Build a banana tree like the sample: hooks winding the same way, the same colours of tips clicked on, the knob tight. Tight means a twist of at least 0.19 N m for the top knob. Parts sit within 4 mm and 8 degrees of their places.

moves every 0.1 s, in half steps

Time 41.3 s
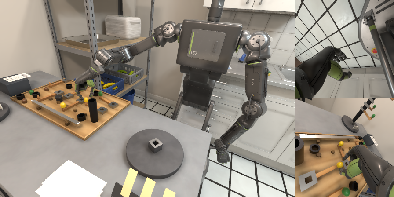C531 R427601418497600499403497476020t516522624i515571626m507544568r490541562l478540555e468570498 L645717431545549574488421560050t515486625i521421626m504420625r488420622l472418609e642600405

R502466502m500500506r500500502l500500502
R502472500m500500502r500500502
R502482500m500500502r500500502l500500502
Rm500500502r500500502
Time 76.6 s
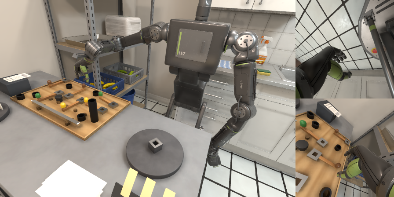C531 R409598458498600501414497552056t515503626i518594627m504555608r490540566l479539559e452557518 L627717425545550574488421560050t515486625i521421626m504420625r488420622l472418609e624600399

Rt500479497i507517497m500554528
Rm502540508
hold
hold
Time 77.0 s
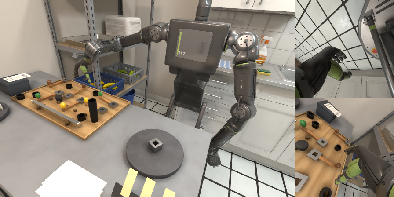C531 R409598458498600501414497552096t515488623i524605625m506605626r490540566l479539559e452557518 L627717425545550574488421560050t515486625i521421626m504420625r488420622l472418609e624600399

R497496493498494500500t500505502i500494501m501494500
R489496485496488501500t500512502i500488501m500489500
R476498477494478501500i500487500m500489499
R468498467491470502500t500511500i500490499m500489499
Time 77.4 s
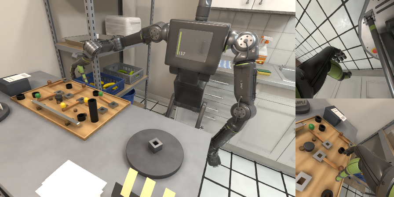C531 R405598454498600497409499541080t515498625i524592625m506594625r490540566l479539559e452557518 L627717425545550574488421560050t515486625i521421626m504420625r488420622l472418609e624600399

R460496457489462502500i500489500m500488500
R453496451489454502500i500487500m500488500
R449498449487452503500t500504498i500487500m500488500
R449500449485452501500t500510500i500488500m500488500e495492495
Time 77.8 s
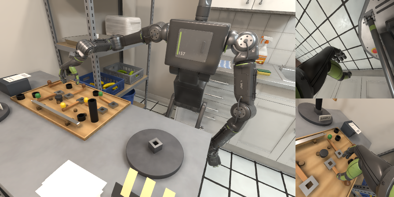C531 R396598445499599490401500513060t515504624i524578625m506581625r490540566l479539559e451556518 L627717425545550574488421560050t515486625i521421626m504420625r488420622l472418609e624600399

R452500447485452501500t500512500i500495500m500489500
R456496446485452501500t500512500i500495500m500495500
R467498442485452501500t500511500m500496500
R478500440486452499500t500502500
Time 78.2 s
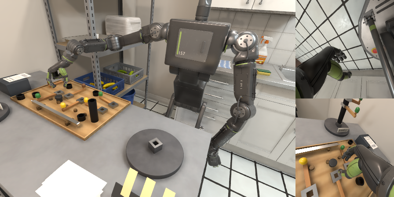C531 R387598433504598480403500478037t515519624i524570625m506571625r490540566l479539559e449555514 L627717425545550574488421560050t515486625i521421626m504420625r488420622l472418609e624600399

R493502435489452496500t501512498i499492499m500491498r500500498l500500499
R506502430489454494500t500502500i500499500m500499500r500500501l501500500
R513502427487454493500t501516496i499493498m500494498r500500499l500500499
R515502428489452492500t499499500i500503500m500504501r500500501l500500501
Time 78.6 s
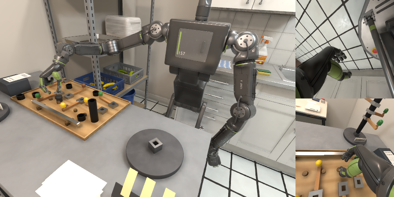C531 R387599416519595475419501441019t516530623i523564624m506565624r490540565l479539559e447560502 L627717425545550574488421560050t515486625i521421626m504420625r488420622l472418609e624600399

R517502428489452492500t499498501
R517502428489454494500
R515502436491458494500i500502501
R515500448493464494500t500499500
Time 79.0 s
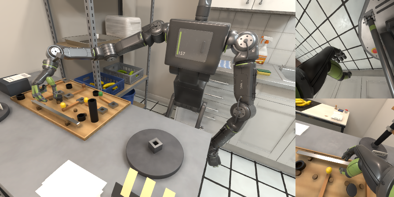C531 R391599401533592477443500418029t515525624i523569625m506569625r490540566l478539560e446562482 L627717425545549574488421560050t515486625i521421626m504420625r488420622l472418609e624600399

R512500462495474497500
R509500477496484499500
R506498491498492500500
hold
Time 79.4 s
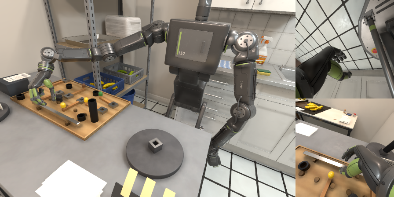C531 R392600396536591478452498412030t515524624i523569626m506569625r490540566l478539560e446560472 L627717425545549574488421560050t515486625i521421626m504420625r488420622l472418609e624600399

hold
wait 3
R504496503
hold
hold
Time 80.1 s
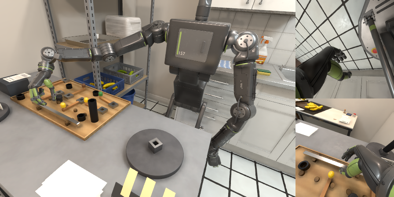C531 R392600397536591478452498412030t515524624i523569626m506569625r490540566l478539560e446560472 L627717425545549574488421560050t515486625i521421626m504420625r488420622l472418609e624600399

R502496500
hold
R504500499
R509506498
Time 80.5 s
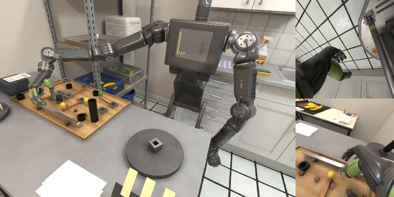C531 R392599397536591478452498412030t515524624i523569626m506569625r490540566l478539560e446560472 L627717425545549574488421560050t515486625i521421626m504420625r488420622l472418609e624600399

R513518495
R516528491
R518534490
R518534490
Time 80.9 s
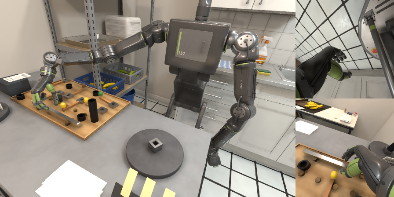C531 R395606395536591478452498412030t515524624i523569626m506569625r490540566l478539560e447563472 L627717425545549574488421560050t515486625i521421626m504420625r488420622l472418609e624600399

R516526491
R511514496
R508506500t500505500i500494500m500496500
R506502499
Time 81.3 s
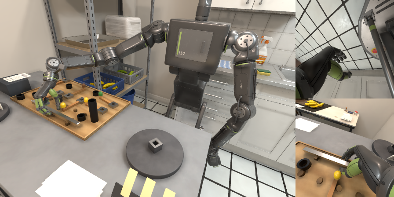C531 R397610393536591478452498413029t515525624i523569626m506569625r490540566l478539560e449566472 L627717425545549574488421560050t515486625i521421626m504420625r488420622l472418609e624600399

R504500499498498500500t500504500i500494500m500495500
R502496500t500504500i500494500m500495500
Ri500499499m500495500
Rt500503500i500500499m500495500
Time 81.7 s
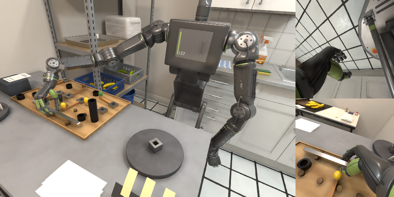C531 R397611393537590478452498412017t515530624i524562626m506563625r490540566l478539560e449566472 L627717425545549574488421560050t515486625i521421626m504420625r488420622l472418609e624600399

R502498502t500504500m500499500
Rt500504500m500501500
R504498501t500502500i500501500
Rt501507497i500497499m500493497r500500499l500500499
Rt502516494i499492498m499488496r500500497l501500497
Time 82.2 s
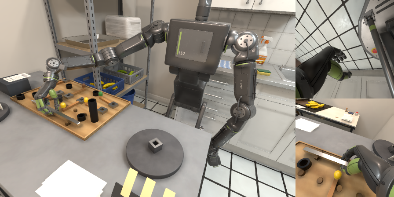C531 R397611393537590478452498412013t515534624i524563625m506562625r490540566l478539560e449566472 L627717425545550574488421560050t515486625i521421626m504420625r488420622l472418609e624600399

Rt502523490i498488496m499485493
Rm499487494r500500497l501501497
R502490502r500500497l501501497
R504480501502500502500r500500497
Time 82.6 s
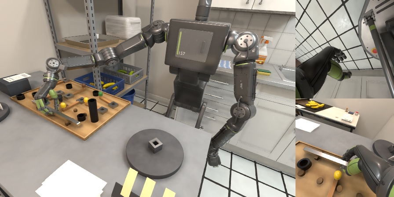C531 R397611393537590478452498412010t515535623i523561624m506561625r490540562l479540556e449566472 L627717425545549574488421560050t515486625i521421626m504420625r488420622l472418609e624600399

R509462496501498504500r500500497l500500498
R520450490501496506500
R539440479501492513500r500501497l500500498
R557438469504486519500
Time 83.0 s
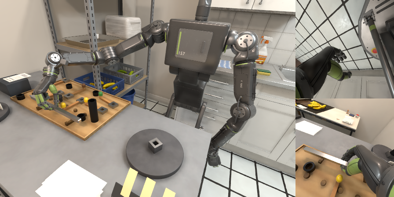C531 R401602391532593480455496411010t515535623i523561624m506560625r490540559l479540553e448565475 L627717425545549574488421560050t515486625i521421626m504420625r488420622l472418609e624600399

R578442457507482528500
R592450448508478532500r499501499l500501499
R602454443507476534500
R602454441505476534500
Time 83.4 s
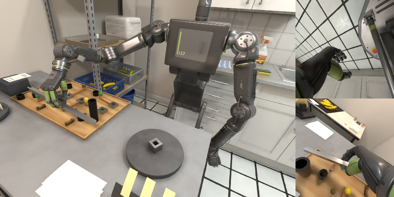C531 R418592381512599489471493405010t515535623i523561624m506560625r490541557l479541552e448566476 L627717425545549574488421560050t515486625i521421626m504420625r488420622l472418609e624600399

R602456443505476534500r500501499l500501499
R602454443507476534500
R601456445507476534500
R601456445507476534500
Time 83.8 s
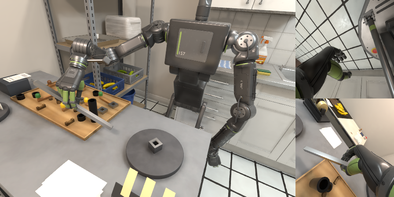C531 R437584370491599494488493401010t515535623i523561624m506560625r490542556l478542551e450565465 L627717425545549574488421560050t515486625i521421626m504420625r488420622l472418609e624600399

R604458450505476534500
R605458458503476533500
R606460471499476535500
R610458482495476534500
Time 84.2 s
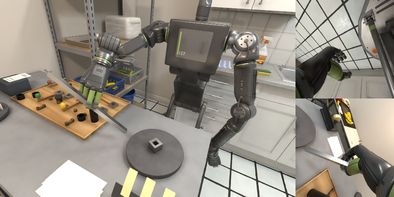C531 R460575359463593493510496401010t515535623i523561624m506560625r490542556l478542551e454563452 L627718424545549574488421560050t515486625i521421626m504420625r488420622l472418609e624600399

R614460493491476533500
R613460499489476532500e519492459
R614462501487476532500e523490456
R612460503487476532500
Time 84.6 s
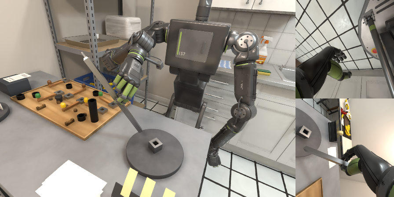C531 R484566357444580477529493404010t515535623i523561624m506560625r490542556l478542551e459562442 L627718425545550574488421560050t515486625i521421626m504420625r488420622l472418609e624600399

R612462503487476532500
R612464503487476534500
R611462505487476534500
R607462504489478532500t501521492r500501500
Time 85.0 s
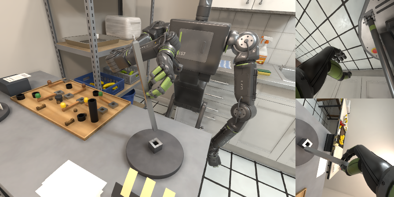C531 R508558357432560459547494412010t515535623i523561625m506560625r490542556l478542551e468559430 L627718424545549575488421560050t515486625i521421626m504420625r488420622l472418609e624600399

R597466504490480529500
R581472504491482525500
R556480503494486517500e531476470
R536486503496492511500
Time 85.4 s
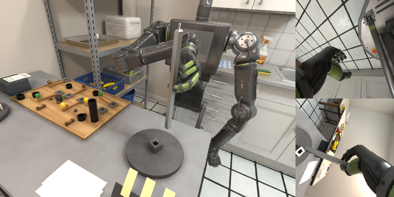C531 R524552357428545447558498419010t515535623i523561624m506560625r490543556l478542551e477553420 L627718424545549575488421560050t515486625i521421626m504420625r488420622l472418609e624600399

R516492503
hold
hold
hold
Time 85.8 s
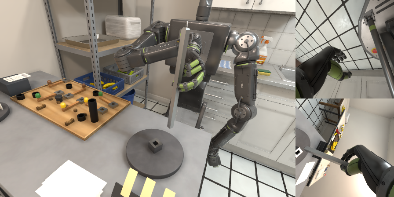C531 R528551357428542445560499420010t515535624i523561624m506560625r490543556l478542551e479552419 L627718424545549574488421560050t515486625i521421626m504420625r488420622l472418609e624600398

hold
hold
R497498505
hold
hold
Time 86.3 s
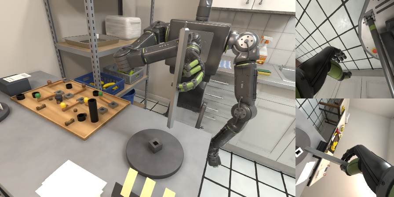C531 R527551357428542445560499420010t515535624i523561624m506560625r490543556l478542551e478553419 L627718424545549575488421560050t515486625i521421626m504420625r488420622l472418609e624600398

hold
R494502499
R489510496500498502500t500521492
R479520492
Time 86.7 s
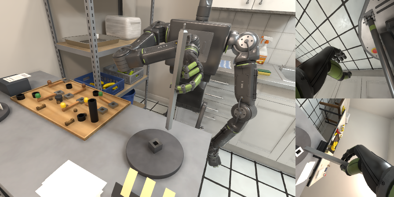C531 R526553356428541444561499421010t515535624i523561624m506560625r490543556l478542551e477553420 L627718424545549575488421560050t515486625i521421626m504420625r488420622l472418609e624600398

R472526488502498502500
R466530485502496502500
R467530483
R472522486500498500500
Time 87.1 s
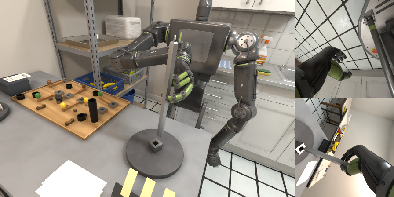C531 R519560352428541444562501422010t515535624i523561624m506560625r490543556l478542551e472556425 L627718424545549575488421560050t515486625i521421626m504420625r488420622l472418609e624600398

R478516489502498500500
R485508495
R492502498
hold
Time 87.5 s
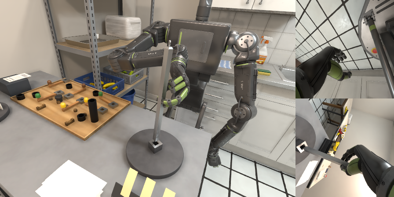C531 R516562350429542444563502422010t515535624i523561624m506560625r490543556l478542551e469557428 L627718424545549574488421560050t515486625i521421626m504420625r488420622l472418609e624600398

hold
hold
R500498502
R502502500500502500500
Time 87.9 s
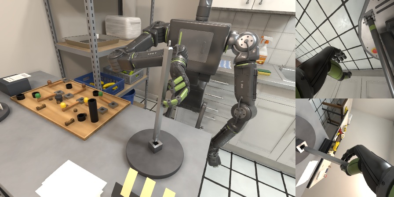C531 R516562350429542444563502422010t515535624i523561624m506560625r490543556l478542551e469557428 L627718424545549574488421560050t515486625i521421626m504420625r488420622l472418609e624600398

R502506500
R502506502
R500506502
R499508504
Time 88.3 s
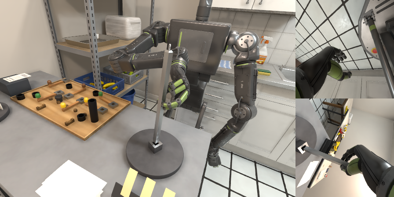C531 R516564349428542444562502422010t515535624i523561624m506560625r490543556l478542551e470558428 L627718424545549574488421560050t515486625i521421626m504420625r488420622l472418609e624600398

R499508504
R501508504
R500508502
R500508502
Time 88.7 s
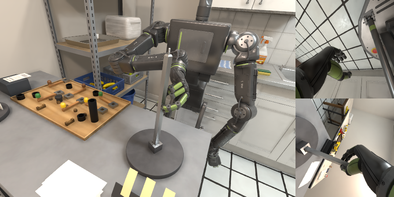C531 R517567349428542444562502422010t515535624i523561624m506560625r490543556l478542551e470560428 L627718424545549574488421560050t515486625i521421626m504420625r488420622l472418609e624600398

R499508504
R499508504
R499508504
R500510502
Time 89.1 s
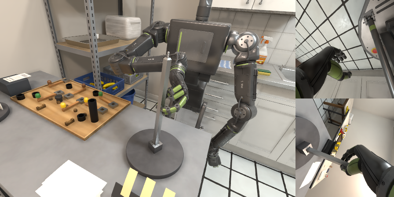C531 R516569350428542444562502422010t515535624i523561624m506560625r490543556l478542551e470561429 L627718424545549574488421560050t515486625i521421626m504420625r488420622l472418609e624600398

R502510502t499521492
R499508504
R499508504e498500502
R500508502e500498500
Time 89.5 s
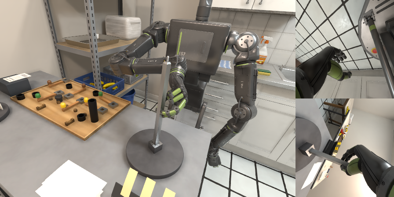C531 R516572350428542444562502422010t515535624i523561624m506560625r490543556l478542551e470562430 L627718425545549575488421560050t515486625i521421626m504420625r488420622l472418609e624600398

R500504502
hold
hold
hold
Rt500511497i500495499m500494498
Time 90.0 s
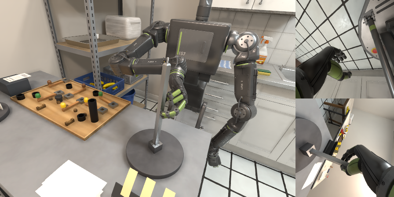C531 R516573349428542444562502422010t514535624i523561624m506560625r490543556l478542551e470562430 L627718425545549575488421560050t515486625i521421626m504420625r488420622l472418609e624600399

Rt499500500i500499500m500499500
Rt500498500i500502500m500502500
R501498504t500500499i499500500m500500499
R506496509t500499500i500502500m500502500
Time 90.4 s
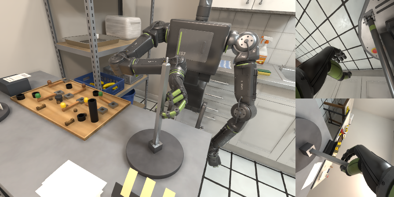C531 R516572350428542444562502421015t515532624i523562625m506562625r490543556l478542551e470562430 L627718425545549574488421560050t515486625i521421626m504420625r488420622l472418609e624600399

R515490515t500497500i500504500m500504500
R526482524500502500500t500481500i500517500m500517500r500499502l500498504
R528476532500502498500t500482500i500516500m500516500r500498506l500499503
R517478538506502491500t500487500i501510500r500499504l501498506
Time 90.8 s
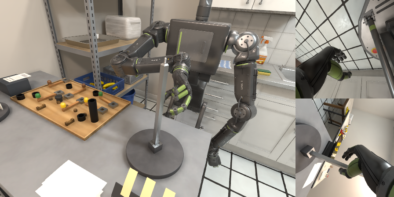C531 R521569354428542445561501421042t515518624i523576625m506576625r490542559l478540554e473562428 L627718424545549574488421560050t515486625i521421626m504420625r488420622l472418609e624600399

R496484538511506484500i501503500
R462492535515510475500r500500502l500500503
R434500531521510468500l500500502
R419506528524510464500r500500502l500500502
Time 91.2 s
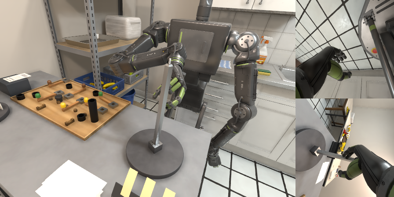C531 R517568361433557453558500418050t514514624i524579625m506579625r490541562l478539558e468563433 L628718424545550575488421560050t515486625i521421626m504420625r488420622l472418609e624600399

R411510527522512462500r500500502e442498566
R407512526521512457500r500500502
R407510526521510457500r500500502
R406510528519510457500
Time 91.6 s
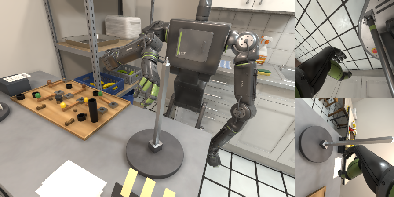C531 R499572367451581469551498414050t514514624i524579625m506579625r490541564l478539559e456563448 L627718424545549574488421560050t515486625i521421626m504420625r488420622l472418609e624600399

R408512528517512457500r500499501
R408514528517512457500
R409514526517510457500
R407514526517510457500
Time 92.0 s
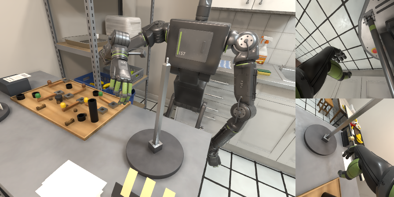C531 R477576374482597486541495409050t514514624i524579625m506579625r490540566l478539559e448562464 L627717425545549574488421560050t515486625i521421626m504420625r488420622l472418609e624600399

R406514528517510457500
R408516528517510457500
R409516526517510457500
R408516528519512457500
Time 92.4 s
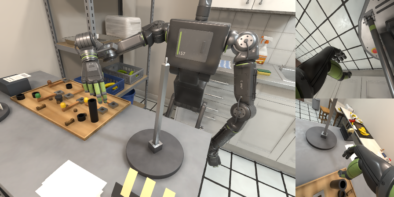C531 R458579380515599499533494406050t514514624i524579625m506579625r490540566l478539559e446561472 L627717425545550574488421560050t515486625i521421626m504420625r488420622l472418609e624600399

R413516527517510459500
R421516525516510464500
R432516521515508468500
R452508515511506478500
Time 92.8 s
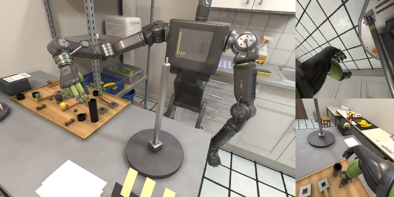C531 R441583385543590508524497403050t514514624i524579625m506579625r490540566l478539559e446559468 L627717425545549574488421560050t515486625i521421626m504420625r488420622l472418609e624600399

R472504508507504487500
R489502506503502495500
hold
R502498502
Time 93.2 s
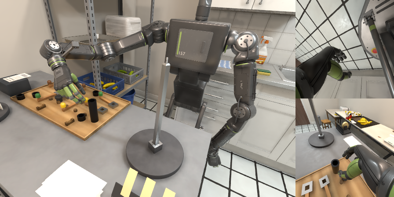C531 R437584386549587510523498403050t514514624i524579625m506579625r490540566l478539559e446557465 L627717425545549574488421560050t515486625i521421626m504420625r488420622l472418609e624600399

hold
hold
hold
hold
